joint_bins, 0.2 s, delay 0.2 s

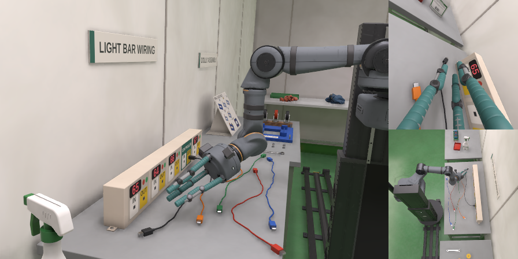R joints 35 60 86 95 -34 -80 112, 377 -575 77, 73 -56 -39, 31 -24 92, 30. Torso joints 815. Base. Camera 1197 -297 442, -94 -27 -21, -28 96 4

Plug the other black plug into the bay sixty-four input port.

129 126 131 124 128 129 129 59 128 128 128 128
